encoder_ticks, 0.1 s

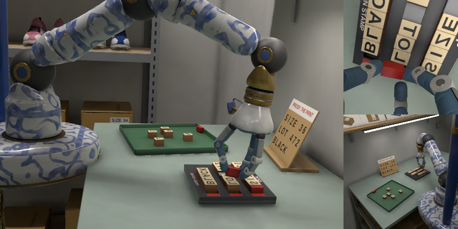R joints 20 51 -16 66 10 73 -20, 542 -271 72, -15 3 -99, 96 -24 -15, 23, tips 0 -33 146, 8 5 147, -13 8 147. Torso joints 536. Base. Camera 259 -1115 372, 14 97 -21, 99 -14 5
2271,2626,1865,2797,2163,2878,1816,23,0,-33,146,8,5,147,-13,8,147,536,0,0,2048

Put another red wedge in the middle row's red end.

2285,2650,1866,2776,2164,2869,1808,8,0,-27,144,7,-2,145,-13,8,147,536,0,0,2048
